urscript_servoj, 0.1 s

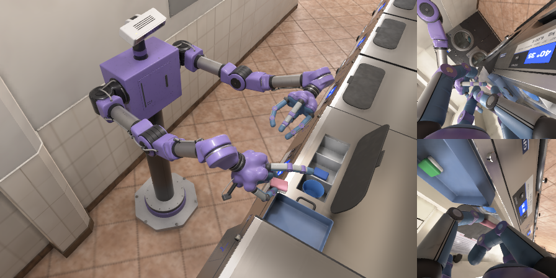R joints 89 4 40 71 -115 -76, 879 -179 1381, 51 50 -70, -58 80 15, 36, tips 0 -20 176, -26 0 113, 2 35 186, -139 0 161. L joints 85 5 33 123 -135 -7, 769 70 1372, -3 -92 -39, -13 40 -91, 0, tips 0 -26 162, 40 0 179, -1 -35 190, -32 -4 190. Camera 1054 -734 2217, -42 51 -75, 76 65 1
servoj([1.5566, 0.0771, 0.6894, 1.2371, -2.0116, -1.3212]) # right
rq_move(208) # right
set_thumb([0.000, -0.020, 0.176]) # right
set_index([-0.026, 0.000, 0.113]) # right
set_middle([0.002, 0.035, 0.186]) # right
set_ring([-0.139, 0.000, 0.161]) # right
servoj([1.4825, 0.0789, 0.5835, 2.1396, -2.3525, -0.1203]) # left
rq_move(255) # left
set_thumb([0.000, -0.026, 0.162]) # left
set_index([0.040, 0.000, 0.179]) # left
set_middle([-0.001, -0.035, 0.190]) # left
set_ring([-0.032, -0.004, 0.190]) # left

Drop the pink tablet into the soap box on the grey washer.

servoj([1.5125, 0.0815, 0.7201, 1.4063, -2.0669, -1.3753]) # right
rq_move(228) # right
set_thumb([0.000, -0.008, 0.169]) # right
set_middle([0.001, 0.017, 0.179]) # right
set_ring([-0.140, 0.000, 0.160]) # right
servoj([1.4816, 0.0789, 0.5842, 2.1428, -2.3542, -0.1168]) # left
set_thumb([0.000, -0.029, 0.159]) # left
set_index([0.040, 0.000, 0.180]) # left
set_middle([-0.001, -0.032, 0.190]) # left
